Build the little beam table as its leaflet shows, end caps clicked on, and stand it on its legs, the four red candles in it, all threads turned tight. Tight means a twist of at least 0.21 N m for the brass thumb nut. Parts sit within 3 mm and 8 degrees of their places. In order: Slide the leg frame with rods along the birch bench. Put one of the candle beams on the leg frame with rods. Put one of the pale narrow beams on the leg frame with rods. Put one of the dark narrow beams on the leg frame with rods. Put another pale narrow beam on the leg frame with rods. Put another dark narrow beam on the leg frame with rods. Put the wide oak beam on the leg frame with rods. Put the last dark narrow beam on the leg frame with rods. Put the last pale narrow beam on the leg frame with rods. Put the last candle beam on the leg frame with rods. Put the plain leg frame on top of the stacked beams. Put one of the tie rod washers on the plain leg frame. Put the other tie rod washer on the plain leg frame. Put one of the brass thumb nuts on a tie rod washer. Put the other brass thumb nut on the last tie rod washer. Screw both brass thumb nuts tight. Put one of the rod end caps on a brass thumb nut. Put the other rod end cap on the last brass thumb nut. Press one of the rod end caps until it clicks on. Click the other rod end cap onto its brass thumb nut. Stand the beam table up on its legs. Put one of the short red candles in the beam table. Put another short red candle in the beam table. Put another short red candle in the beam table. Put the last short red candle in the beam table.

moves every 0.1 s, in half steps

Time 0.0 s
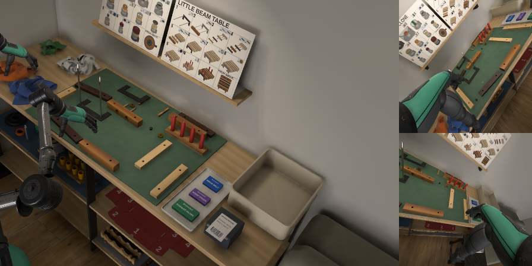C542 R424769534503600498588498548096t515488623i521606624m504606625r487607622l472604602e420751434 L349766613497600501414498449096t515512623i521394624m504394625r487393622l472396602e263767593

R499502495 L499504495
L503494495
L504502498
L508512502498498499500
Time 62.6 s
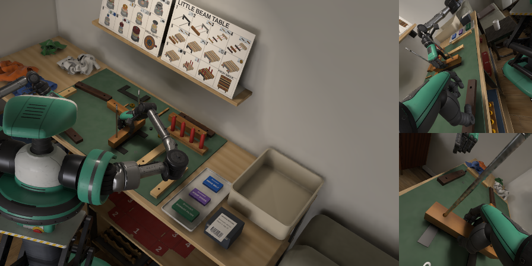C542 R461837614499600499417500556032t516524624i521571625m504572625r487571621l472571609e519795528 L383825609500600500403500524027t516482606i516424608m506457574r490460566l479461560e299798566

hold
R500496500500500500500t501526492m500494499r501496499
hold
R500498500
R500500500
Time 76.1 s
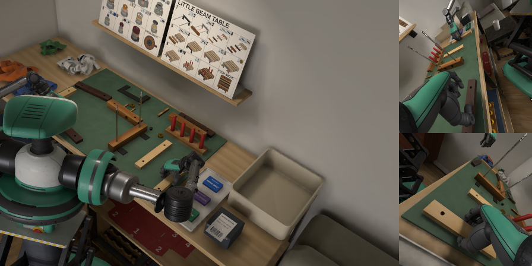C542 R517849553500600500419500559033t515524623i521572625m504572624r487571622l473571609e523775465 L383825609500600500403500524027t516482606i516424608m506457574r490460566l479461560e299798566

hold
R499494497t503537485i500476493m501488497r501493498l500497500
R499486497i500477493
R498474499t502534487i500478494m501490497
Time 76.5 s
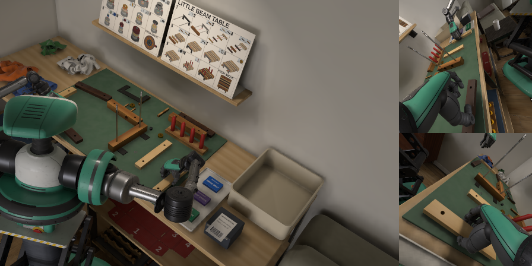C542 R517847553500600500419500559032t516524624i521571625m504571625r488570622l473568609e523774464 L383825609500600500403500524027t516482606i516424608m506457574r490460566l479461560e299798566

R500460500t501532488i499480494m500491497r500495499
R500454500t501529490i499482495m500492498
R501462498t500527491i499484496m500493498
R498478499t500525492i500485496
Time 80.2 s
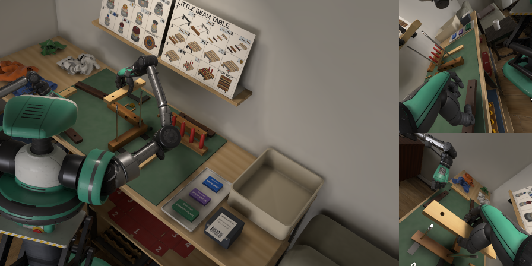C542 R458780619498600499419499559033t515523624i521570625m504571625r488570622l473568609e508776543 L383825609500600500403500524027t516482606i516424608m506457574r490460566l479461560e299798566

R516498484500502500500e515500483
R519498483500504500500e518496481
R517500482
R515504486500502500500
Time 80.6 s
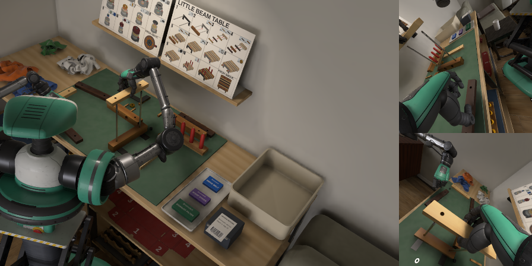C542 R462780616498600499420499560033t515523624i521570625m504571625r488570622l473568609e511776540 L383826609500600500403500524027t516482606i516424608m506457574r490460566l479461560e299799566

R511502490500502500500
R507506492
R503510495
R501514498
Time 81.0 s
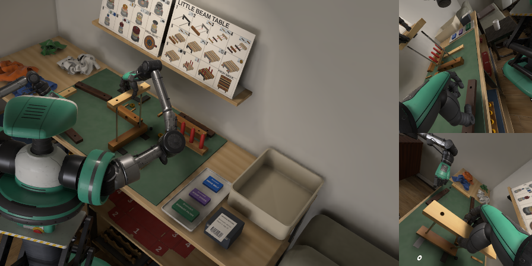C542 R463782614498600499421499561033t515523624i521570625m504571625r488570622l473568609e513777538 L383825609500600500403500524027t516482606i516424608m506457574r490460566l479461560e299799566

R500516500
R498516499
hold
hold
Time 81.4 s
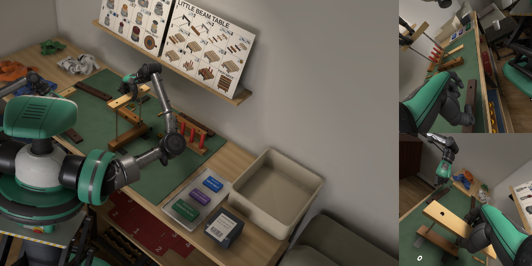C542 R463785615498600499421500561033t515523624i521570625m504571625r488570622l473568609e514779537 L383825609500600500403500524027t516482606i516424608m506457574r490460566l479461560e299799566

hold
R500504500
R500512500
R501522498
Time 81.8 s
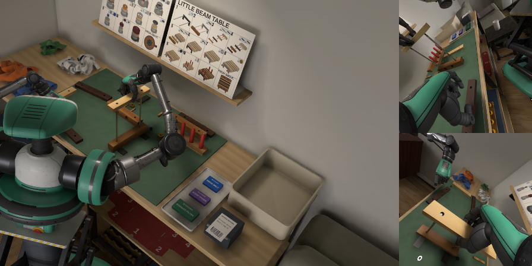C542 R463787615498600499421500561033t515523624i521570625m504571625r488570622l473568609e514780537 L383825609500600500403500524027t516482606i516424608m506457574r490460566l479461560e299799566

R499528497
R499526497
R498518499
hold
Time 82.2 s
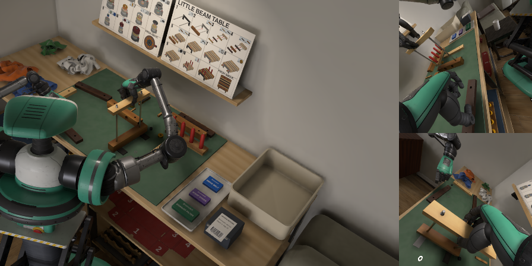C542 R463791615498600499421500561033t515523624i521570625m504571625r488570622l473568609e515782536 L383825609500600500403500524027t516482606i516424608m506457574r490460566l479461560e299799566

hold
R501498498t500526492i500486496m500493498
hold
hold
R498506499
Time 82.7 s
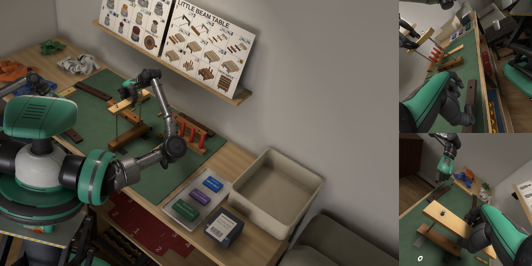C542 R463792615498600499421500561033t515523624i521570625m504571625r488570622l473568609e515782536 L383825609500600500403500524027t516482606i516424608m506457574r490460566l479461560e299799566

R498514499
R499530497
R501542498
R501554498
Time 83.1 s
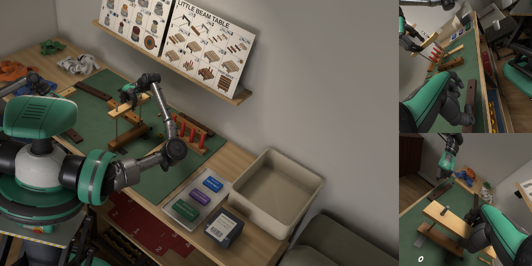C542 R463798615498600499421500561033t515523624i521570625m504571625r488570622l473568609e516785535 L383825609500600500403500524027t516482606i516424608m506457574r490460566l479461560e299799566

R500556500
R500556500e507516483
R500556500
R501554498
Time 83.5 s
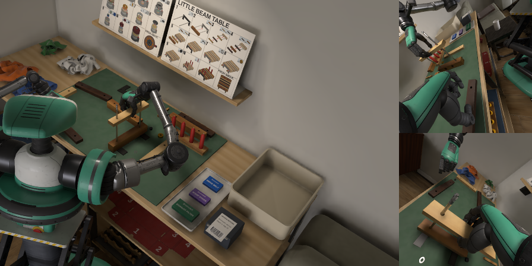C542 R463810615498600499421500561033t515523624i521570625m504571625r488570622l473568609e517788532 L383825609500600500403500523027t516482606i516424608m506457574r490460566l479461560e299798566

R501560498t500527492
R500556500
R500556500
R500554500
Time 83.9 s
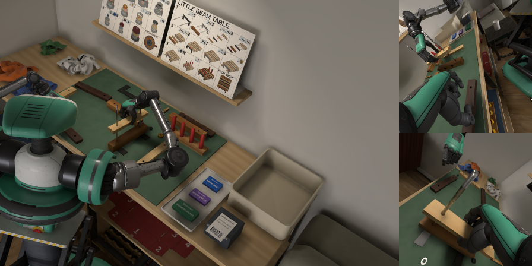C542 R463821615499600499421500561033t515523624i521570625m504571625r488570622l473568609e518793529 L383825609500600500403500524027t516482606i516424608m506457574r490460566l479461560e299798566

R500556500
R500556500
R500556500
R500548500e502510492
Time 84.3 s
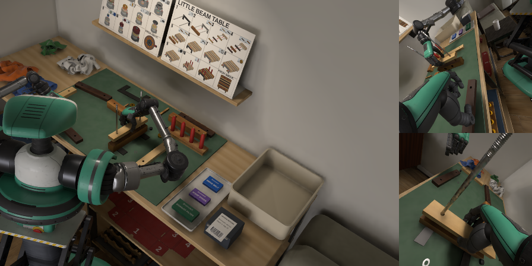C542 R463833615499600498421500561033t515523624i521570625m504571625r488570622l473568609e518797528 L383825609500600500403500524027t516482606i516424608m506457574r490460566l479461560e299798566

R501538498
R500526500
R500516500t500520495i500489498m500495499r500497499
R500508500t500507499i500496500m500498500r500499500
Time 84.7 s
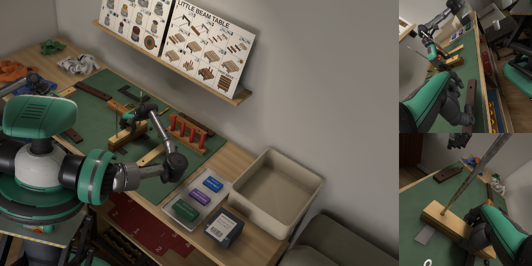C542 R463838615499600499421500561033t515523624i521571625m504571625r487570621l473568609e518798527 L383825609500600500403500524027t516482606i516424608m506457574r490460566l479461560e299798566

Rt500499500i500501500m500501500r500501500l500501500
Rt500499500m500501500r500501500l500502500
Rt500499500i500502500m500502500r500502500l500503500
Rt500498500i500502500m500503500r500503500l500503500
Rt500494500i500506500m500506500r500507500l500507500
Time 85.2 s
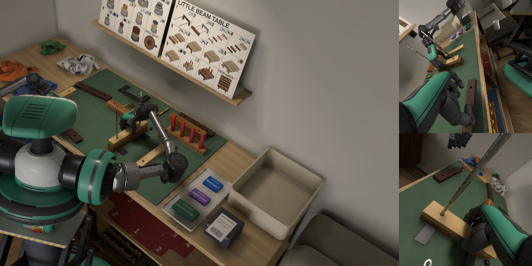C542 R463838615499600499421500561038t515520624i521573625m504573625r487572622l473570609e518798527 L383825609500600500403500524027t516482606i516424608m506457574r490460566l479461560e299798566

Rt500492500i500508500m500507500r500508500l500513500
Rt500494500i500506500l500510500
Rl500506500
hold
Rr500501500
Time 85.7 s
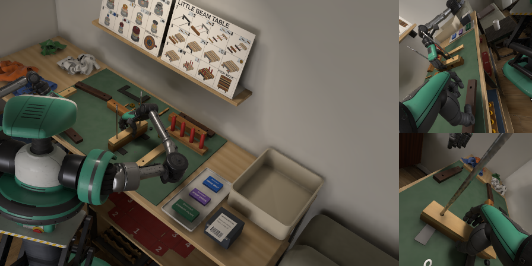C542 R463838615499600499421500561052t515513624i521580625m504580625r487581622l473583610e518798527 L383825609500600500403500524027t516482606i516424608m506457574r490460566l479461560e299798566

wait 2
Lt500500502i500499502m500500501
Lt502504508i500493510m499499511r500501505l501500501
Lt502514515i501482516m498486534r499499525l502503513
Lt498524515i503476514m498463547r498473550l499491538
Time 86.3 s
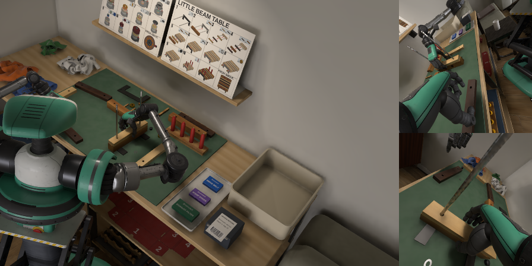C542 R463838615499600499421500561052t515513624i521580625m504580625r487581622l473583610e518798527 L383825609500600500403500524044t518490618i516411622m505452597r489462581l480464567e299798566

Lt499525509i504482507m499443538r497443550l493460547
Lt501516502i504492501m500456518r499441530l491438531
Lt499508499i503496499m500474502r499457506l494448508
Lm500487499r500483498l498469493
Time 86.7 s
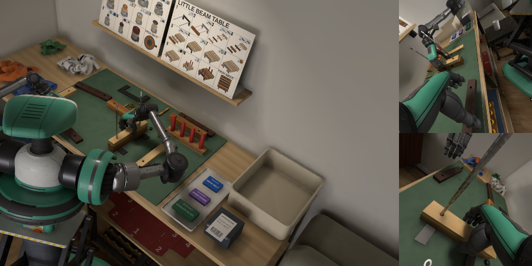C542 R463838615499600499421500561052t515513624i521580625m504580625r487581622l473583610e518798527 L383825609500600500403500524096t516511623i521396625m504400625r488399622l472405607e299798566

Lr500491499l500487494
hold
Lr500497500
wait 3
R501496498 L500500500500498500500i500501500m500501500r500501500
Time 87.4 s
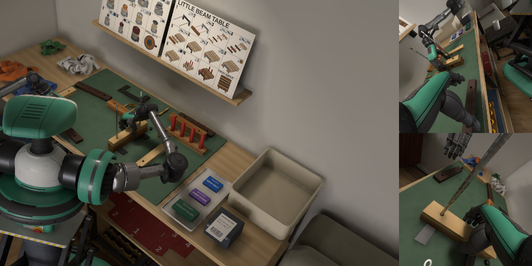C542 R463838615499600499421500561052t515513624i521580625m504580625r487581622l473583610e518798527 L383825609500600500403500523096t515512623i521395624m504394625r487393622l472395602e299798566

R501486498 L506502501500492500500t500494501i500510501m500507500r500506500l501504502
R498472499 L512506503500482500500t500489501i500515501m500512500r500512500l501509504
R498458499 L521516508500464500500t500486501i500514500m500513500r500511500l501508504
R497452498 L524526514500446500500t500487500i500512500m500512500r500511500
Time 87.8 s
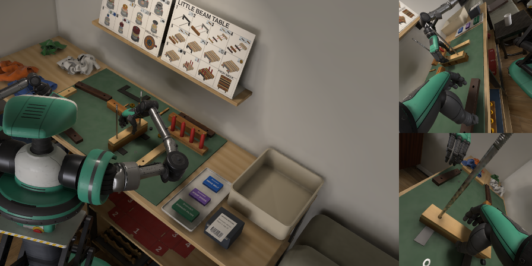C542 R463832615499600499421500561052t515513624i521580625m504580625r487581622l473583610e519797528 L386827611500600499400500506077t515500624i521410625m504406625r488405622l473403606e299799566

R490456494501500498500 L524534521500432500500t500487500i500506500m500512500r500511500l500505503
R480466491 L522538525503426499500t500494500i500506500m500511500r500511500l500510503
R480476491502500497500 L516540528503424499500t500494500i500504500m500505500r500504500l500509502
R485480494 L509542528503426499500t500499500i500501500m500499500r500504500l500505501
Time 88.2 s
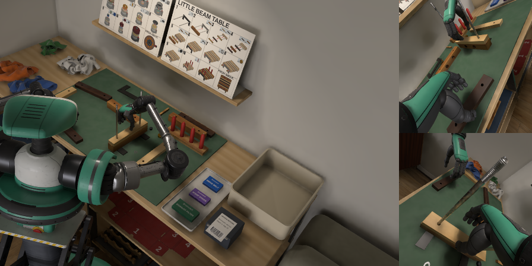C542 R460826613500600500421500561052t515513624i521580625m504580625r487581622l473583610e518795528 L390835616499600500409499458058t515490624i521417625m504417625r488415622l473416610e297800563

R491488495 L499536530501436498500t501490500i500504500m500501500l499502499
L494530526501450498500t500499500i500501500r500502500l499495499
L491520520503466499500t500495500i500504500r500501500l499500498
L492512514502478501500t500502500i500499500r500501500
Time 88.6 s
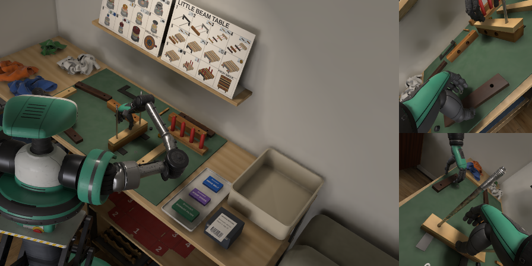C542 R459825613500600500421500561052t515513624i521580625m504580625r487581622l473583610e518794529 L388841621500600500427500431052t515486624i521420625m504418625r488417622l472415610e297802563

L493504508
L496502502500496500500i500499500
L498500499
hold
hold
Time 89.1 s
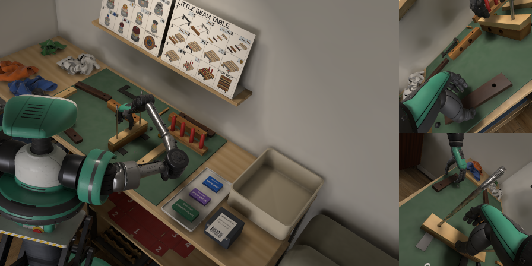C542 R459825613500600500421500561052t515513624i521580625m504580625r487581622l473583610e518794529 L388841621500600500429500429054t515487624i521419625m504418625r488418622l472416609e297802563

hold
hold
L499500497
hold
hold
L501498498
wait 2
L500508496
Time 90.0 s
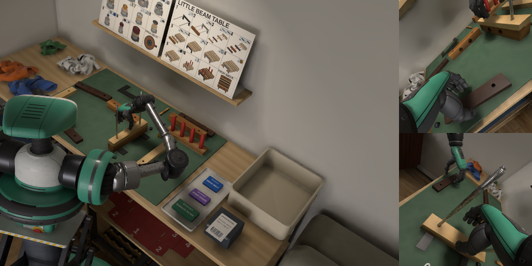C542 R459825613500600500421500561052t515513624i521580625m504580625r487581622l473583610e518794529 L388841621500600500429500429054t515487624i521419625m504418625r488418622l472416609e297802563

L501520494
L501530494500498500500
L501532498
L500526500e500502500
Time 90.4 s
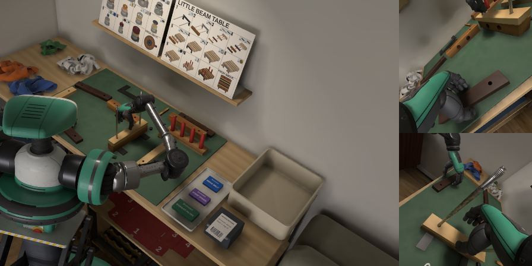C542 R459825613500600500421500561052t515513624i521580625m504580625r487581622l473583610e518794529 L388847620500600500430500429054t515487624i521419625m504418625r488418622l472416609e297804562

L500518500
hold
L499502497
hold
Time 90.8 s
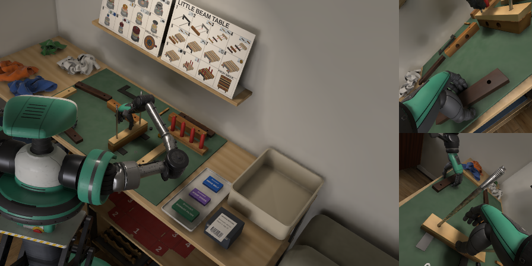C542 R459825613500600500421500561052t515513624i521580625m504580625r487581622l473583610e518795529 L388849620500600500430500429054t515487624i521419625m504418625r488418622l472416609e297804562

Lt500494500i500506500m500505500r500506500l500507500
L500500500t500489500i500511500m500511500r500511500l500513500
Lt500488500i500512500m500512500r500512500l500513500
Lt500499500i499500500m500501500r500505500l500504500
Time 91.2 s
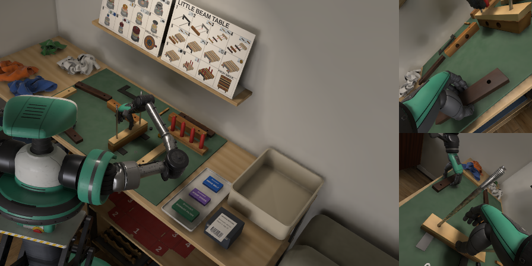C542 R459825613500600500421500561052t515513624i521580625m504580625r487581622l473583610e518795529 L388849621500600500430500429036t515479625i521429625m504428625r488428622l472429609e297804562

Lt501489498i500505499m500501499r500503500l501501500
Lt502473492i499513497m500505498r500504499
Lt504460484i500521494m500510497r500507498
Li499521494
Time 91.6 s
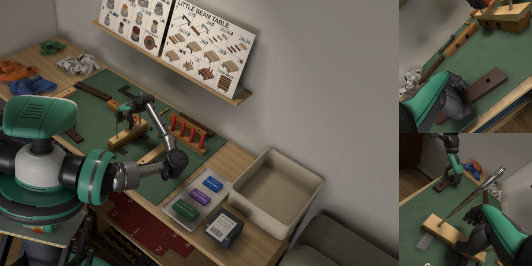C542 R459825613500600500421500561052t515513624i521580625m504580625r487581622l473583610e518795529 L388849620500600500430500429032t516475624i521428625m504428625r487429622l473428609e297804562

L500494500t503462484i499524493m500512497r501508498l500503500
L498486499t503463485r501507498
L498474499t502465486i500523493m500511497
L499460497t501468488i500521494m501509497
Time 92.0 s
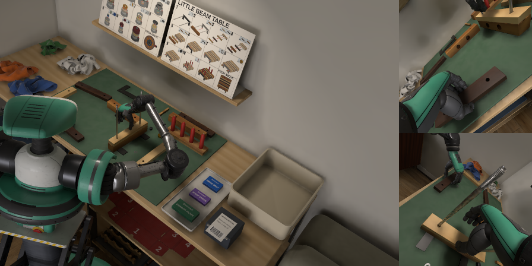C542 R459825613500600500421500561052t515513624i521580625m504580625r487581622l473583610e518795529 L388846620500600500430500429032t517475624i520428625m503429625r488430621l473431609e297803562

L501456498t500472490i500518495m501507498r500504499
L500464500t499475492i500516496
L500480500t499477493m500506498
Lt499478493i500515496r501503499
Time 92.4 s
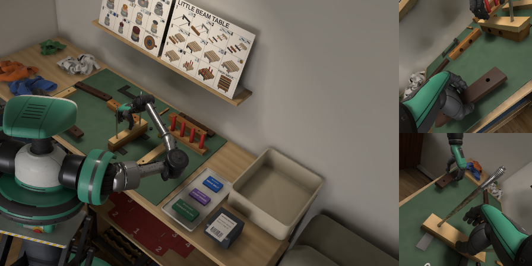C542 R459825613500600500421500561052t515513624i521580625m504580625r487581622l473583610e518795529 L388840621500600500430500429032t517476624i520428625m504429625r487430621l473431609e297802563

Lt498479494i500514497m500505499
hold
Lt499477493i500515497m501506499
R500496500 L498498499
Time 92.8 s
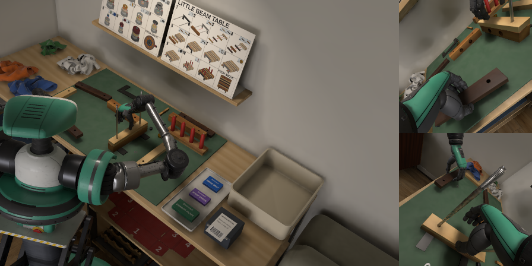C542 R459825613500600500421500561052t515513624i521580625m504580625r487581622l473583610e518795529 L388840621500600500430500429033t515476624i521429626m504429625r488429621l473431609e297802563

R500484500 L488494505t500476493
R498464499 L475490511i500514496m500506498
R499434497e499472509 L450478522
R499404497 L430466528
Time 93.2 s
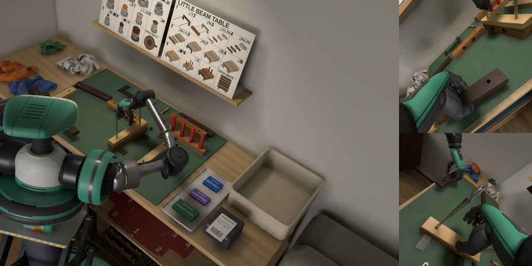C542 R459816613500600500421500561052t515513624i521580625m504580625r487581622l473583610e518792530 L381838624500600500430500429033t515477624i521429625m504429625r488429621l473431609e295800561

R501386498 L417450530
R498380499 L416442527
R498394499 L424446522t501475492
R499412497 L438460519
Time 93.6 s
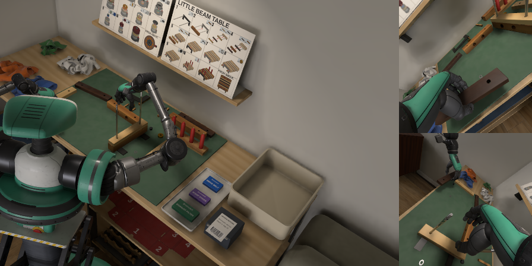C542 R459794613500600500421500561052t515513624i521580625m504580625r487581622l473583610e516784535 L366827629500600500430500429033t515477624i521429625m504429625r488429621l473431609e289795556

R501440498 L457474514
R501460498 L473486510
R501482498 L487494506
hold
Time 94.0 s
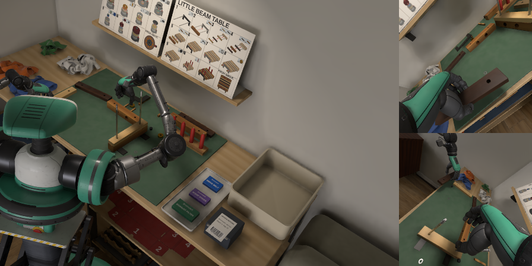C542 R459787613500600500421500561052t515513624i521580625m504580625r487581622l473583610e514781537 L361825631500600500430500428033t515476624i521429625m504429625r488429621l473431609e287793554

L501498498
hold
hold
B500500496
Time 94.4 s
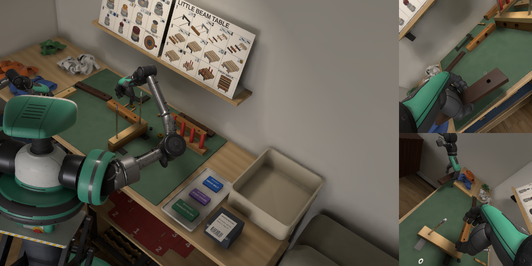C542 R459787613500600500421500561052t515513624i521580625m504580625r487581622l473583610e514781537 L361825631500600500430500428033t515476624i521429625m504429625r488429621l473431609e287793554

B502500486
Lt501474492i499515496m500507498r500503500 B505501470
B507501453
B508502439
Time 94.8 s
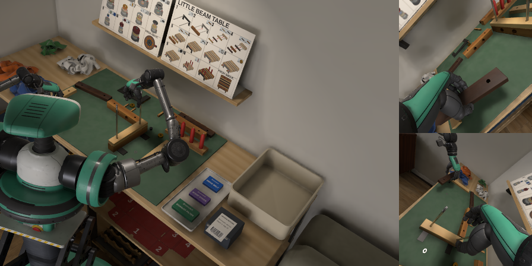C542 R471787609500600500427500568052t515513624i521580625m504580625r487581622l473583610e518781531 L375825636500600500424500435033t515476624i520429625m504429625r488429622l473431609e293793563

Lr500504499 B509502430
B510503422
B511504418
B511504421
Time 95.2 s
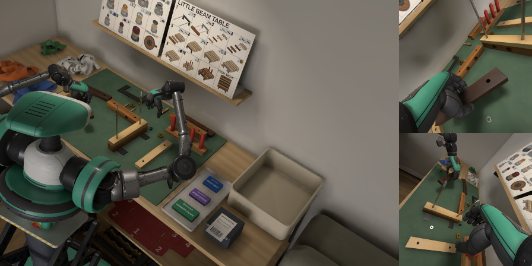C542 R496788596500600500442500582052t515513624i521580625m504580625r487581622l473583610e525781510 L407825642500600500412500452033t515476624i520429625m504429625r488429622l473431609e311793587

B510502430
B509500441
B509498455
B508498471
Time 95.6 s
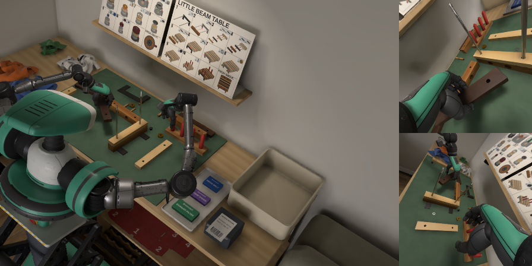C542 R510787582500600500456500590052t515513624i521580625m504580625r487581622l473583610e526781491 L430825642500600500406500467033t515476624i520429625m504429625r488429622l473431609e329793604

B506498487
hold
hold
hold
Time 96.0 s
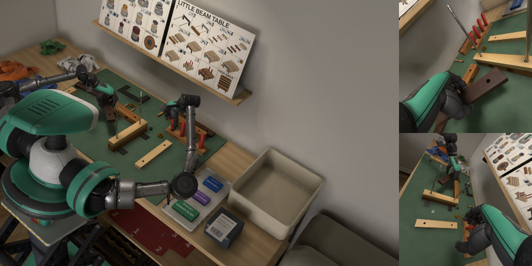C542 R512787582500600500457500590052t515513624i521580625m504580625r487581622l473583610e527781489 L433825642500600500405500468033t515476624i520429625m504429625r488429622l473431609e332793607

hold
hold
hold
hold
L498498499
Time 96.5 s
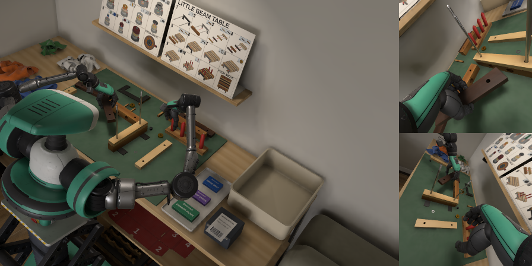C542 R512788582500600500457500590052t515513624i521580625m504580625r487581622l473583610e527781489 L433825642500600500405500468033t515476624i520429625m504429625r488429622l473431609e332793607

hold
hold
L508488495500502500500
L517472491500508500500
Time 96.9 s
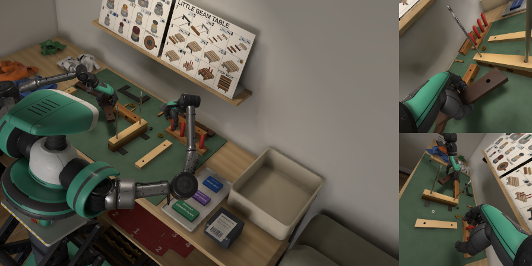C542 R512787582500600500457500590052t515513624i521580625m504580625r487581622l473583610e527781489 L433825642500600500405500468033t515476624i520429625m504429625r488429622l473431609e333793607

L534446483500520500500
L546424476500532500500
L554404472500544500500
L553394469498556499500
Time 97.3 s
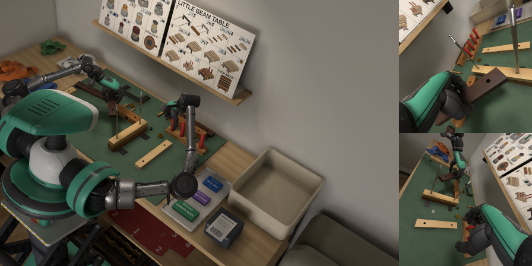C542 R512787582500600500457500590052t515513624i521580625m504580625r487581622l473583610e527781489 L441811638500600500401500487033t515476624i520429625m504429625r488429622l473431609e343793612

L552388468497568501500
L550388467497574501500t501475493i500515496
L548392461499578502500
L547400456500576500500e617436502
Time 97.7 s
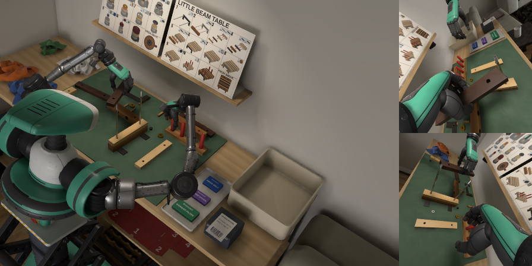C542 R512787582500600500457500590052t515513624i521580625m504580625r487581622l473583610e527781489 L451789632499600498407500536033t515476624i521429625m504429625r488429622l473431609e366786616

L544418449500566500500
L543438447500550500500
L541464443499528502500
L540486440500510500500t501476493
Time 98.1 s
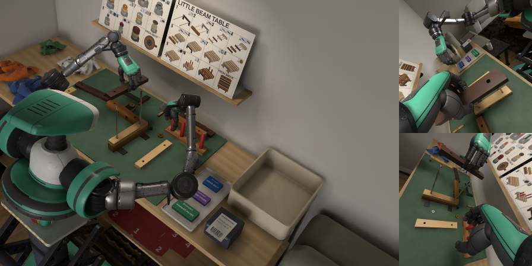C542 R513787582500600500457500590052t515513624i521580625m504580625r487581622l473583610e527781489 L460776621499600498426500567033t515477624i521429625m504429625r488429622l473431609e383776614

L536508440
L534520443
L525522457
L516516472
